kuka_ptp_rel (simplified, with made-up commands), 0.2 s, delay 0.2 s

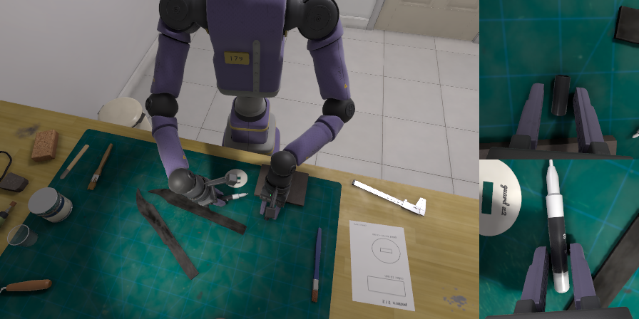R joints 43 19 -46 64 -114 81 -86, 375 -54 19, -15 43 -89, 93 36 1, 20. L joints 31 28 -49 92 26 -68 29, 402 94 19, 41 -12 -91, -29 -96 0, 28. Torso joints 369. Camera 687 71 788, -51 -9 -86, -12 99 -4

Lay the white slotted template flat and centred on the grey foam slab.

R: PTP_REL {A1 0.14, A2 0.04, A3 0.03, A4 0.01, A5 0.07, A6 0.13, A7 0.02}
R: GRIP(28.2)
L: PTP_REL {A1 0.00, A2 0.17, A3 0.08, A4 0.34, A5 0.10, A6 -0.22, A7 0.03}
